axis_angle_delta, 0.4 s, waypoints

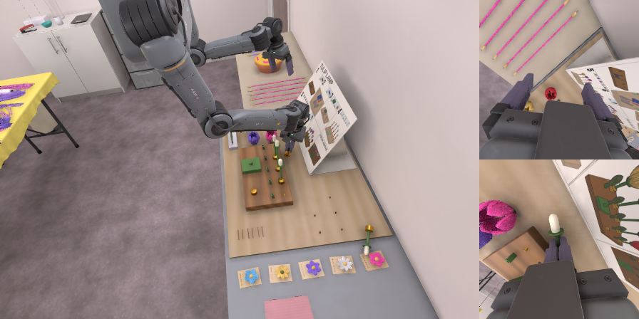R 385 -57 46, -16 7 -99, 91 -38 -17, 7. L 423 281 227, 17 1 -99, 61 -78 10, 94. Base. Camera 214 -925 928, -4 69 -72, 99 -8 -13

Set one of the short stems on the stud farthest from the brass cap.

right position: 0.1 0.0 9.0; rotation: -0.28 -0.96 -0.05 1.1; gripper: 0.0
left position: -1.1 -1.9 0.4; rotation: -0.61 -0.37 -0.70 0.7; gripper: 5.4
base: 0.0 0.0 0.0
